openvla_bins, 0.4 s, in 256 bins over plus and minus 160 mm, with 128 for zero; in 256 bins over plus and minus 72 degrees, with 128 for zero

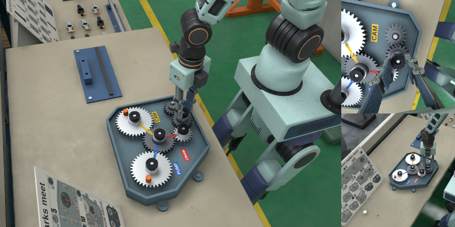R 39 -16 980, -7 65 76, 71 -50 49, 31. Base. Camera 828, 7 -65 -75

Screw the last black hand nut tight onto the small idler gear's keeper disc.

128 128 128 128 128 128 86 128 128 128
